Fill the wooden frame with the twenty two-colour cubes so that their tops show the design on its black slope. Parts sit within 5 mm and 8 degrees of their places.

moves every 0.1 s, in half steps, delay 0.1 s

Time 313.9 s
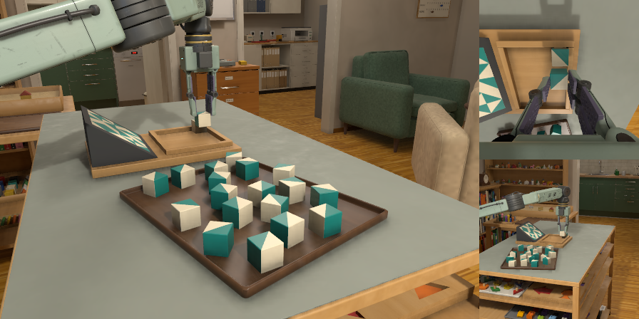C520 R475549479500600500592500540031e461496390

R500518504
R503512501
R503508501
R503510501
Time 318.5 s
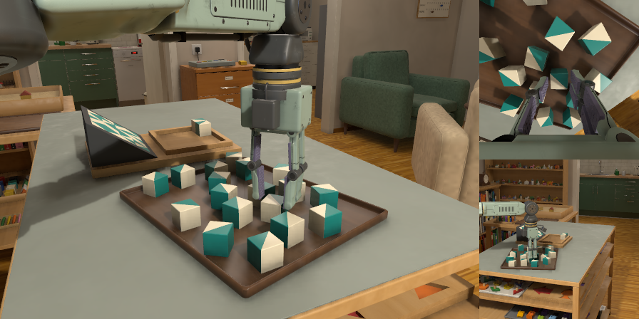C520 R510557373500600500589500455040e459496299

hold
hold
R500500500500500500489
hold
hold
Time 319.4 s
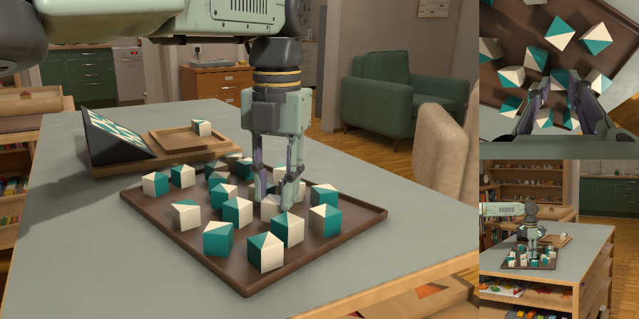C520 R510557373500600500589500455031e459496299

hold
R500484500
R500466500
R500450500
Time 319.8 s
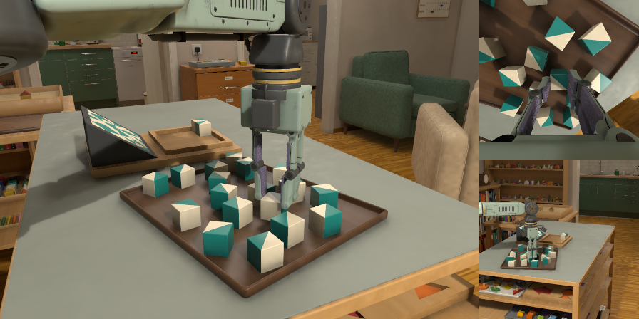C520 R510554373500600500589500455031e459494299

R499446503
R494448520500492500500
R487456541500484500500
R479466566500478500500
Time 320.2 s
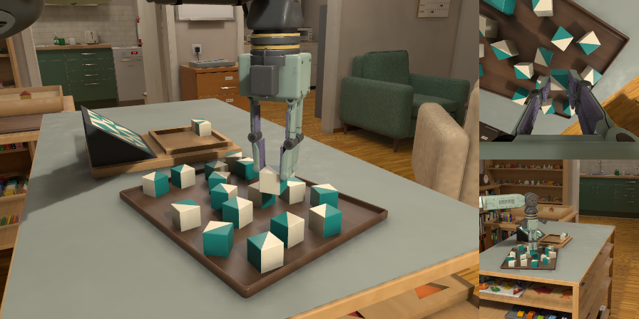C520 R509544377500600500591500459031e459490302

R471478584500476500500
R469490599500476500500
R466496607500474500500
R466500607500476500500
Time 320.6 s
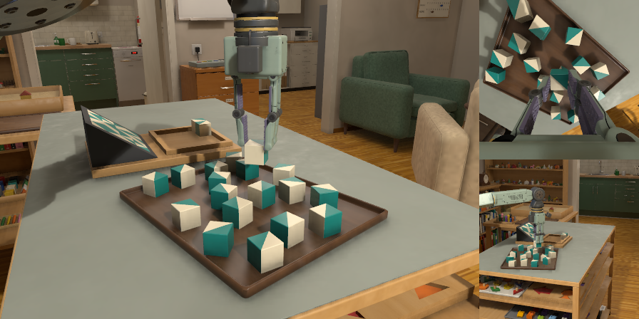C520 R503541396500600500597500476031e465488315

R464500607502474499500
R464500607502476499500
R465500609502474499500
R466500607500474500500
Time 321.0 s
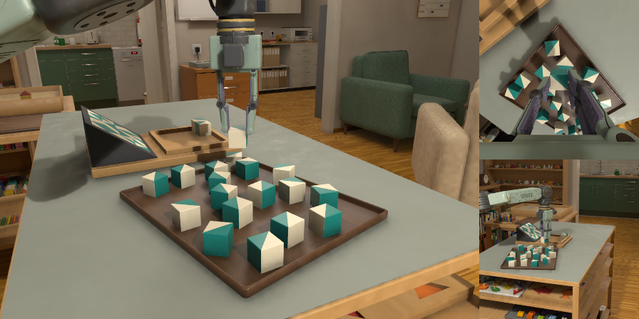C520 R495541419500600500600500493031e470488332

R466500607500474500500
R466500607502476499500
R465500609502476499500
R465500605502476499500
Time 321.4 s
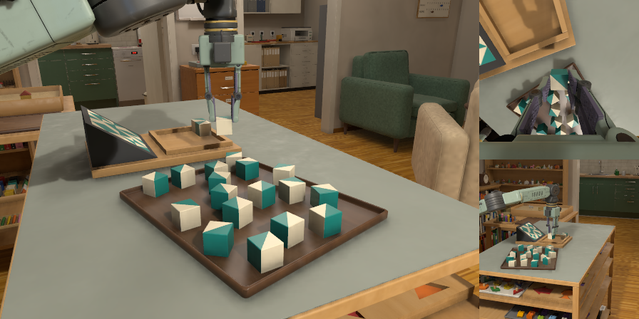C520 R488541441500600500599500512031e471490353

R465500605502474499500
R467500599502474499500
R470502592502476499500
R475506578502478499500
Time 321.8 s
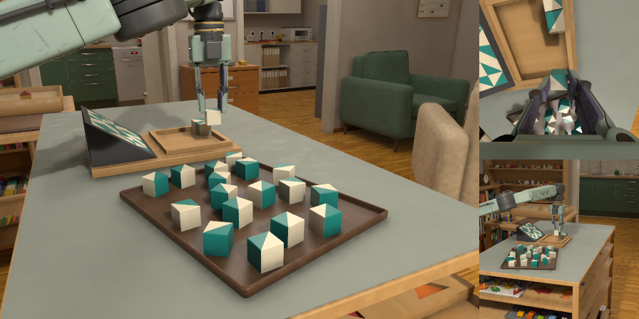C520 R480541464500600500595500531031e468492373

R481508561502480499500
R488508542500484500500
R493506525500490500500
R497508512
